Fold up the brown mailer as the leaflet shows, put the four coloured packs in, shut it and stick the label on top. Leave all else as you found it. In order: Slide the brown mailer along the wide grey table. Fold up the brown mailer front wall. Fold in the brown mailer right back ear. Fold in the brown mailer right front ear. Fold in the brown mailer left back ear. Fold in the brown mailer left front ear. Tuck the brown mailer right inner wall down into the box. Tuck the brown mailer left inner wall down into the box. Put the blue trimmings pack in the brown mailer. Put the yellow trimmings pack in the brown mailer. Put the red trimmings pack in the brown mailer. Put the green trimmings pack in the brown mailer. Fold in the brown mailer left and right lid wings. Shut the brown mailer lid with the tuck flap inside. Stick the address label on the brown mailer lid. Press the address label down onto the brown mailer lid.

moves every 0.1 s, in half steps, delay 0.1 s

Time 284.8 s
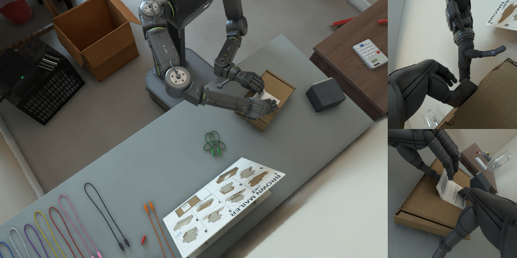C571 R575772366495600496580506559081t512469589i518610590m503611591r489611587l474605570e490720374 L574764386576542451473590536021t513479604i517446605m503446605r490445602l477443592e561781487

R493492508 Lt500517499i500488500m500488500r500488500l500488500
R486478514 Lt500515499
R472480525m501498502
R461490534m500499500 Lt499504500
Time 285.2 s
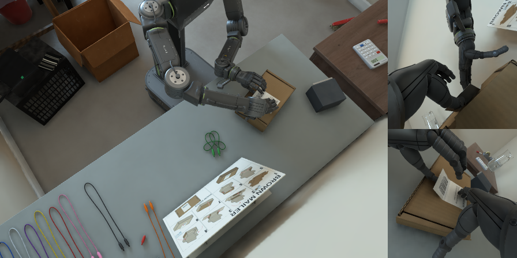C571 R574771367494600495580508559081t512469589i518610590m503610592r489611587l474605570e487719373 L575763386577540450475590535050t514496603i517433606m503433605r490433602l477431592e561781487

R465512530m500500499 Lt499500501
R479522519 Lt498498501
R492522509m500501499 L500498503t498497501
L500498503t499496500
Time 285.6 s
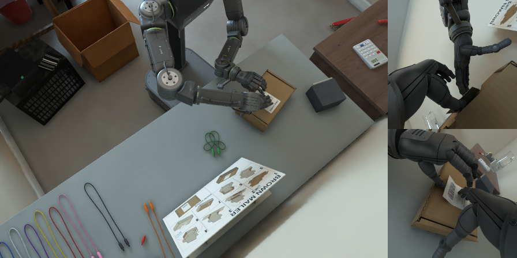C571 R569772371493600495580509559081t512469589i518610590m503610592r489611587l474605570e482719371 L575763386577540450475590535051t513497604i517433606m503433605r490432602l477431592e561781487

L495500507t499495500
L489500512t499495500
L484498515t499495500
L479496519
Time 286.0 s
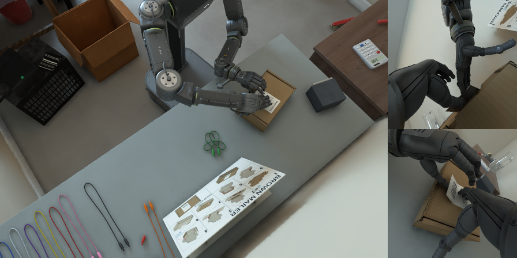C571 R569773371495600496580507559081t512469589i518610590m504612589r489611587l474605570e482720371 L574763387577540450475591534047t512492604i517433606m503433605r490432602l477431592e560782488

R500504503m499498503 L470496527503500503500t500496500
Rm498497503 L459498535505500506500
Rm497496504 L454498542506500508500t501499500
L456500541508500509500
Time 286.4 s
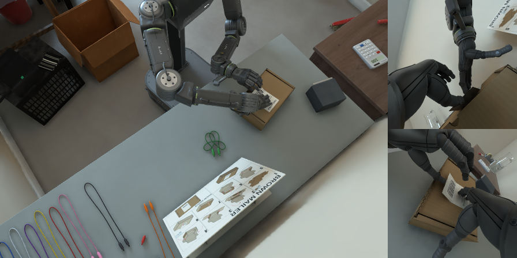C571 R568773372495600496580507559081t512469589i518610590m505614589r489611587l474605570e482720371 L570763390576542450474590535043t512488604i517433606m503433605r490432602l477431592e559783489

Rm497494504 L468500531
hold
Rm497493504
hold
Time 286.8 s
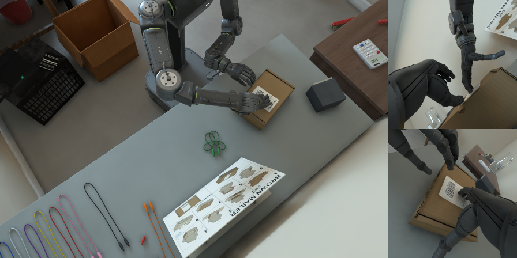C571 R568773372495600496580507560081t512469589i518610590m504613590r489611587l474605570e482720371 L563763396574546452471588538043t512489604i517433606m503433605r490432602l477431592e555785492

Rm497493504
Rm497493504
Rm497492504
R498502501 L502496506t500502500i500499500m500499500r500499500l500499500
R492490509498502504500m496492505 L518484529502504509500e490512529
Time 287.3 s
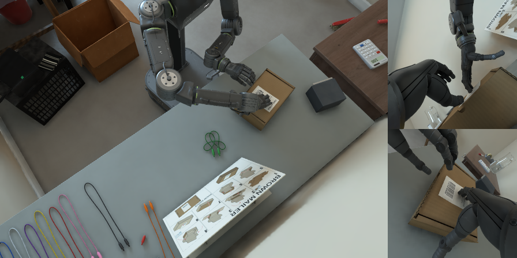C571 R569773372495600496580507560081t512469589i518610590m504612590r489611587l474605570e482720371 L563763396574546452470587538043t512489604i517433606m503433605r490432602l477431592e555786492

R484476521498504504500m497491505 L536470558503506516500t500502500i500498500m500498500r500498500l500498500e478524556
R471474531 L551460579504510520500r500498500e488526571
R465478539498504501500m501499500 L557454590505510522500t500502500i500497500m500497500r500497500l500498500e508518568
R462490539m502505497 L558452592505510522500i500498500r500498500e528508560
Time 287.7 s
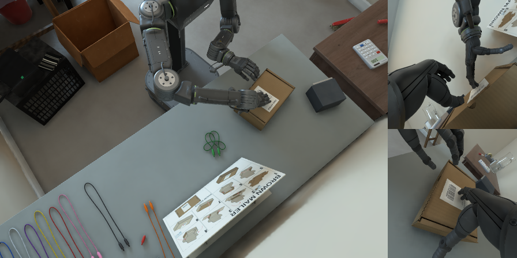C571 R566770374493600495581508559081t512469589i518610590m501604594r489611587l474605570e479718371 L568760403569553450465584541047t512490604i517431606m503431605r489430602l477429592e553789499

R465502533m502506497 L557454590505510522500t500503500i500498500m500498500r500498500l500498500e539502551
R473518524 L557456590505510522500e546498548
R483530517m501502499 L553458585505510522500e547494542
R493526511 L539468561e534492526
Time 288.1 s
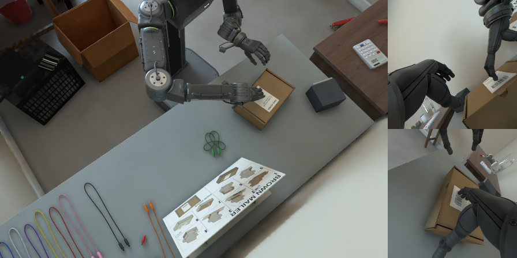C571 R560771380493600495581508558081t512469589i518610590m503610591r489611587l474605570e472718370 L578752420556564448456577546052t512493604i518429606m503429605r489428602l477426592e560789511

L519482533e518494513
hold
R498504501
hold
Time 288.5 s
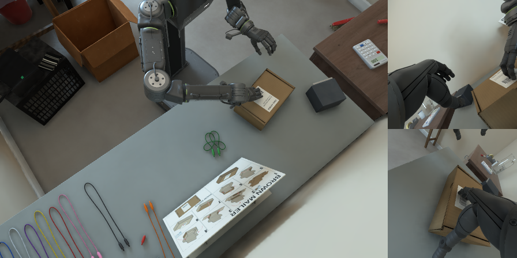C571 R559773381494600495581508558081t512469589i518610590m503611590r489611587l474605570e471718370 L582749425552567447454574548052t512493604i518429606m503429605r489428602l477426592e562789513

hold
R497464500m501499502e503478497
R492426496e494462499 Le498496504
R469406481500510497500m500499501
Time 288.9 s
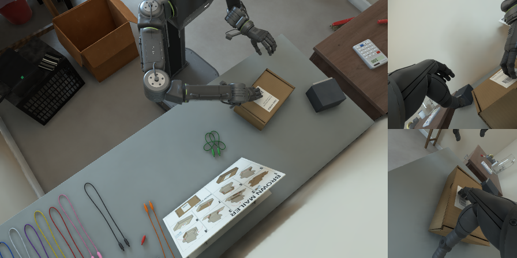C571 R559771380494600495581508558081t512469589i518610590m504611591r489611587l474605570e471718370 L582749425552567447453574548052t512493604i518429606m503429605r489428602l477426592e562789513

R444412466504520492500
R421428450507528489500
R412438442507530487500
R408444440507532487500
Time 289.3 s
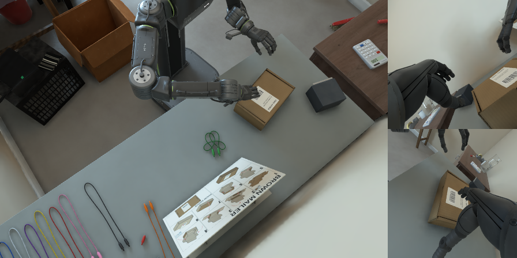C571 R548755373499600499589502546081t512469589i518610590m504610591r489611587l474605570e456712370 L582749425552567447454574548052t512493604i518429606m503429605r489428602l477426592e562788514

R414448444507530487500
R439462462505522491500
R467480481
R491492495
